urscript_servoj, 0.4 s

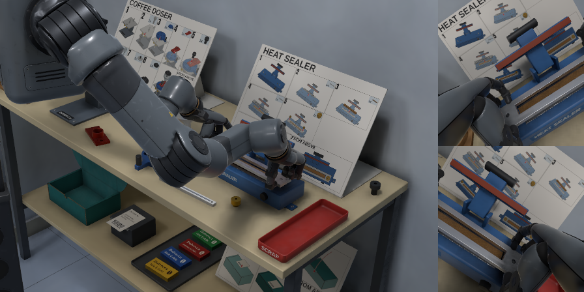R joints 28 36 -57 83 28 -38 37, 594 -115 55, -3 9 -100, 93 36 0, 23, tips 17 18 108, 26 73 109, 6 44 66, -13 41 59. L joints 11 27 -54 95 -13 -67 88, 509 98 59, 5 -10 -99, -93 -36 -1, 23, tips 17 -19 108, 26 -74 109, 6 -44 66, -13 -40 59. Torso joints 796. Base. Camera -170 -1378 1001, 37 79 -50, 91 -41 2
servoj([0.4868, 0.6355, -0.9871, 1.4490, 0.4944, -0.6547, 0.6411]) # right
rq_move(193) # right
set_thumb([0.017, 0.018, 0.108]) # right
set_index([0.026, 0.073, 0.109]) # right
set_middle([0.006, 0.044, 0.066]) # right
set_ring([-0.013, 0.041, 0.059]) # right
servoj([0.1913, 0.4721, -0.9389, 1.6615, -0.2208, -1.1754, 1.5305]) # left
rq_move(194) # left
set_thumb([0.017, -0.019, 0.108]) # left
set_index([0.026, -0.074, 0.109]) # left
set_middle([0.006, -0.044, 0.066]) # left
set_ring([-0.013, -0.040, 0.059]) # left
set_torso([0.796])
set_base([0.000, 0.000, 0.0000])

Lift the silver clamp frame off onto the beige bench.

servoj([0.4937, 0.6726, -0.9707, 1.5220, 0.5165, -0.7020, 0.6420]) # right
rq_move(233) # right
set_thumb([0.018, 0.031, 0.104]) # right
set_index([0.025, 0.062, 0.105]) # right
set_middle([0.006, 0.045, 0.064]) # right
set_ring([-0.013, 0.043, 0.056]) # right
servoj([0.1872, 0.4877, -0.9205, 1.7343, -0.2007, -1.2231, 1.4943]) # left
rq_move(234) # left
set_thumb([0.019, -0.032, 0.104]) # left
set_index([0.025, -0.063, 0.105]) # left
set_middle([0.006, -0.045, 0.063]) # left
set_ring([-0.013, -0.041, 0.058]) # left
